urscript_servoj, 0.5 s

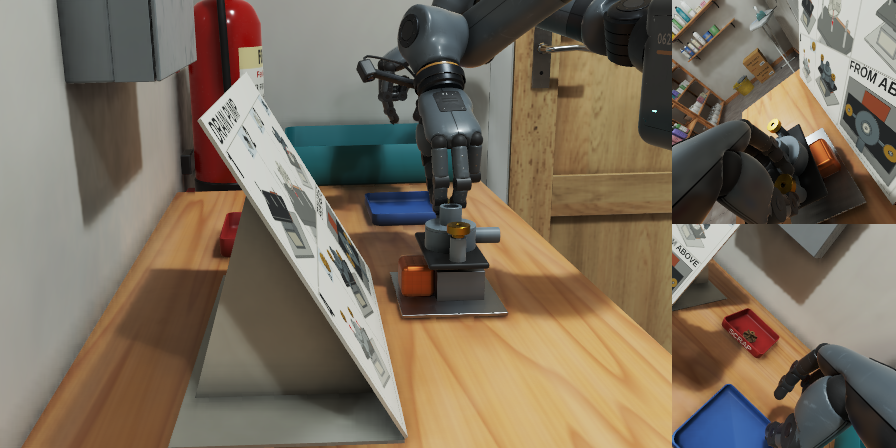R joints 71 89 -54 120 -102 72 -128, 509 -190 171, -1 0 -100, 100 0 -1, 14, tips 17 26 124, 25 67 125, 6 44 75, -13 40 66. L joints 116 45 -112 104 104 -95 159, 555 141 107, -1 -1 -100, -1 -100 1, 18, tips 17 -32 122, 25 -66 124, 6 -67 124, -13 -41 64. Torso joints 515. Camera 859 1059 341, -18 -95 -27, -98 19 -2
servoj([1.2420, 1.5616, -0.9390, 2.0900, -1.7820, 1.2544, -2.2371]) # right
rq_move(219) # right
set_thumb([0.017, 0.026, 0.124]) # right
set_index([0.025, 0.067, 0.125]) # right
set_middle([0.006, 0.044, 0.075]) # right
set_ring([-0.013, 0.040, 0.066]) # right
servoj([2.0325, 0.7901, -1.9544, 1.8092, 1.8184, -1.6549, 2.7665]) # left
rq_move(207) # left
set_thumb([0.017, -0.032, 0.122]) # left
set_index([0.025, -0.066, 0.124]) # left
set_middle([0.006, -0.067, 0.124]) # left
set_ring([-0.013, -0.041, 0.064]) # left
set_torso([0.515])

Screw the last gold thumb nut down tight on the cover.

set_thumb([0.017, 0.025, 0.124]) # right
set_index([0.025, 0.068, 0.125]) # right
set_middle([0.006, 0.044, 0.074]) # right
servoj([2.0801, 1.1751, -2.1118, 2.2527, 1.1154, -1.1231, 1.9775]) # left
rq_move(249) # left
set_thumb([0.019, -0.046, 0.118]) # left
set_index([0.024, -0.058, 0.123]) # left
set_middle([0.006, -0.060, 0.121]) # left
set_ring([-0.013, -0.041, 0.058]) # left
